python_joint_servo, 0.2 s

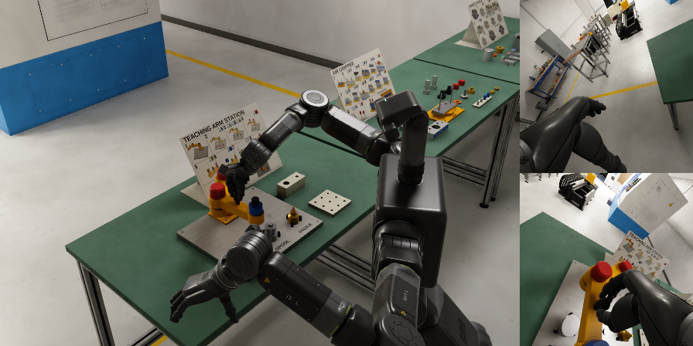R joints 110 26 -101 98 -107 100 -66, 510 -130 259, 0 0 -100, 71 -71 0, 16, tips 16 31 124, 24 62 125, 6 61 125, -10 40 60, -21 40 55. L joints 6 99 23 100 96 -79 14, 402 479 382, 0 0 -100, -100 1 0, 96, tips 15 12 123, 21 -106 124, 4 -106 125, -13 -107 122, -28 -104 102. Torso joints 322. Base. Camera 83 1227 1234, 21 -82 -53, -97 -23 -3
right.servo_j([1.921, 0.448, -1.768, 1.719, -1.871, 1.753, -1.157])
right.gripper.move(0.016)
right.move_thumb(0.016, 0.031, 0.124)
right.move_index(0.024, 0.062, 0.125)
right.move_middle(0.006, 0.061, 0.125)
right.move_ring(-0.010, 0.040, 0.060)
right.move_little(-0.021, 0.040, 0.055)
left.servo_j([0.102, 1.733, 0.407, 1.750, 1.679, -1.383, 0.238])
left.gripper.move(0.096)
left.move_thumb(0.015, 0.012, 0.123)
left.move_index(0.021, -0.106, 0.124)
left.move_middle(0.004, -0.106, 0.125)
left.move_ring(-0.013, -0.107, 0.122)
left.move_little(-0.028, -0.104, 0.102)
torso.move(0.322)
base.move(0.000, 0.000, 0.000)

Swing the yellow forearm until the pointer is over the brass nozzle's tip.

right.servo_j([1.931, 0.504, -1.766, 1.800, -1.886, 1.727, -1.197])
right.gripper.move(0.001)
right.move_thumb(0.018, 0.055, 0.115)
right.move_index(0.021, 0.049, 0.121)
right.move_middle(0.006, 0.050, 0.120)
right.move_ring(-0.010, 0.041, 0.058)
right.move_little(-0.021, 0.040, 0.053)
left.servo_j([0.102, 1.733, 0.407, 1.752, 1.679, -1.383, 0.239])
